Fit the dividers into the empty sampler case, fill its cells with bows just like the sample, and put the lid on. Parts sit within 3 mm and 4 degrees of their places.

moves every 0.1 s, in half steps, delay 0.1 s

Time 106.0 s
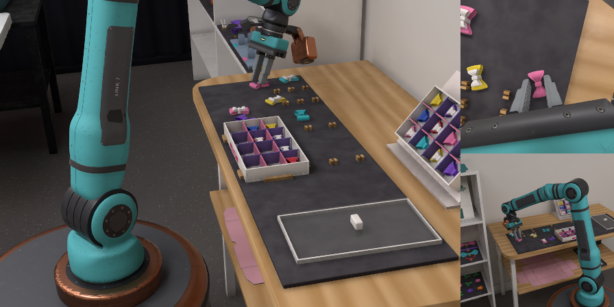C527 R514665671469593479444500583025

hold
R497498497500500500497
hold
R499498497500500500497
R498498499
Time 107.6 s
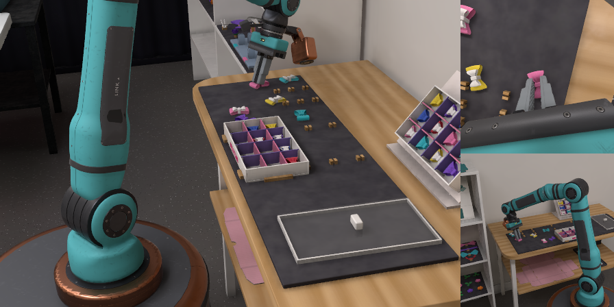C527 R514665671469593479444500583012

R498488499
R498476499
R498458499
R498444495
R497430484500496500500
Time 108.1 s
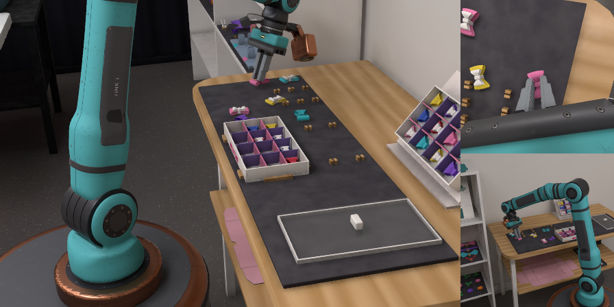C527 R514660671469593479444500583012

R498426465500490500500
R496442428500480500500
R497464392500468500500
R497482356500458500500
R497494333500450500500
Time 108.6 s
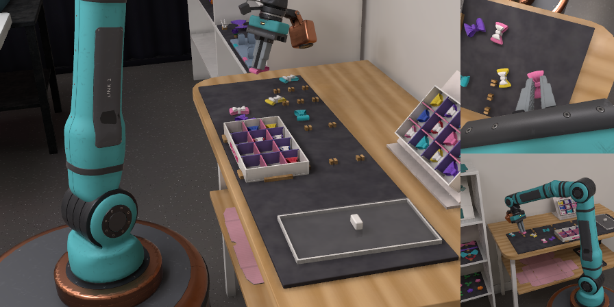C527 R514651657472593476433499574012

R496498320500446500500
R496500313498444499500
R496498313498444499500
R497500311498444499500
R497500311498444499500
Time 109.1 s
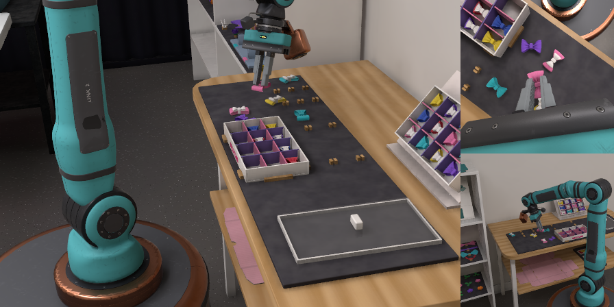C527 R513651622482593468411499546012

R497500311498444499500
R496498313499444497500
R498498314499444497500
R497498316499444497500
R498500320498444499500
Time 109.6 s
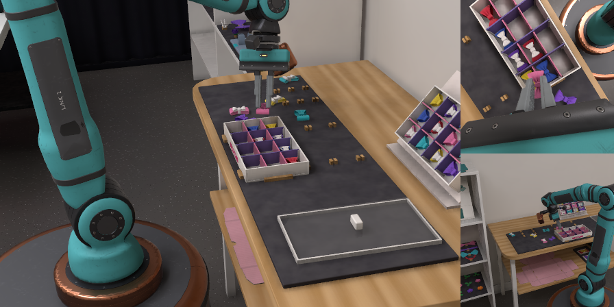C527 R513651586496593464401499511012

R498504337496450499500
R497510363496458499500
R498518401496470499500
R499522438498480499500
R498518470
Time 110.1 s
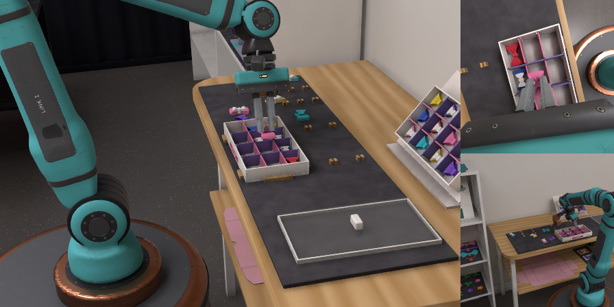C527 R513654561505593464401499484012

hold
hold
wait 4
R500500500
hold
hold
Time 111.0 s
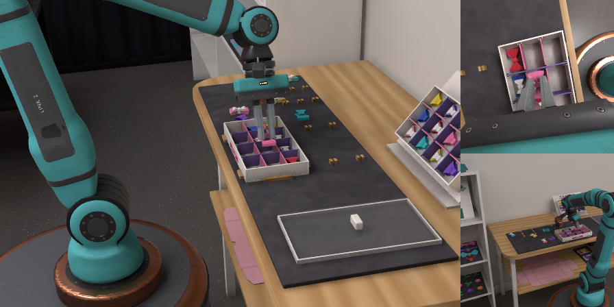C527 R513655560506593463402500482012

R497508501499500497500
R497516501497500497500
R497530501
R497538501
R497540501
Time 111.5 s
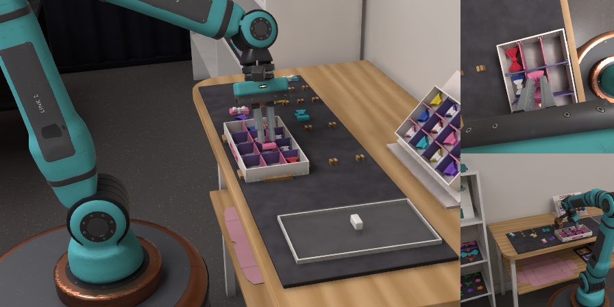C527 R513658560507592462402501482012

R497534501
R498522499
hold
hold
hold
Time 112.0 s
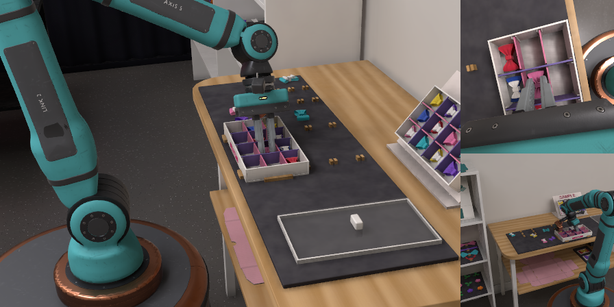C527 R513664560508592462402501482012

hold
R497498501500500500504
hold
R497494501
R500484500
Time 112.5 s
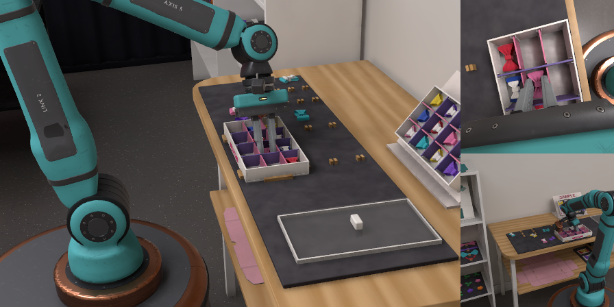C527 R513664560507592462402501482016

R500470500
R500452500
R500438506500502500500
R501426520500506500500
R506432547500514500500
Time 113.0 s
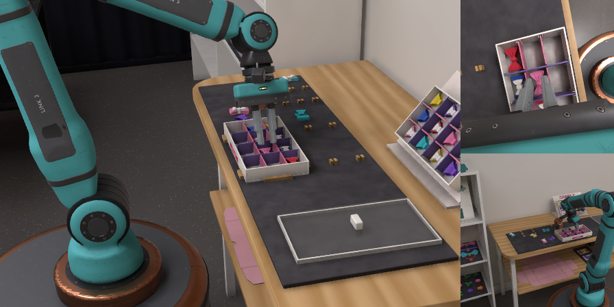C527 R513655561507592462402501483016

R514452579500526500500
R520476614500536500509
R524494643500546500500
R528502663500552500500
R528506674502554501500
